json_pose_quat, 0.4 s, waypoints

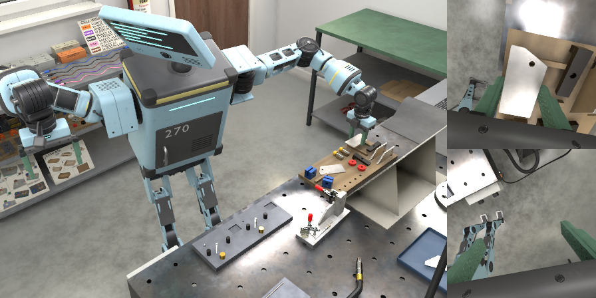R 337 -481 426, 0 0 -100, 0 -100 0, 110. L 259 698 49, 0 0 -100, 99 16 0, 50. Base. Camera 1329 -505 1125, -71 37 -59, 48 88 -2
{"right": {"position": [0.337, -0.481, 0.426], "rotation": [0.000, -1.000, 0.000, 0.000], "gripper": 0.110}, "left": {"position": [0.259, 0.698, 0.049], "rotation": [0.000, -0.647, -0.762, 0.000], "gripper": 0.050}, "base": [0.000, 0.000, 0.000]}

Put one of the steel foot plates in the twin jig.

{"right": {"position": [0.337, -0.482, 0.425]}, "left": {"position": [0.270, 0.643, 0.088], "rotation": [0.000, -0.746, -0.666, -0.001], "gripper": 0.040}}
